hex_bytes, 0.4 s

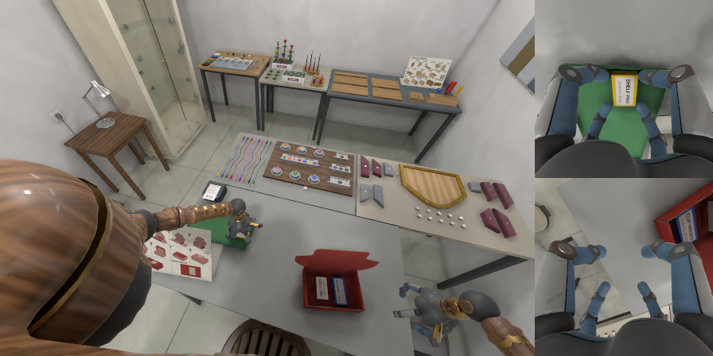R 560 954 121, -11 99 9, -15 -10 98, 90, tips 0 -55 179, 54 0 178, 0 55 179, -54 0 179. L -144 1103 515, -1 100 0, 52 0 -86, 78, tips 0 49 179, 49 0 178, 0 -49 178, -49 0 178. Base. Camera 1132, 0 77 64, 100 0 0

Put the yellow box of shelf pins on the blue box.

8008008008008008008A58008008008008008008008008008008008008037FD8258008008009938007E97FC7EE8007FF8008127FF8128007FF800800800
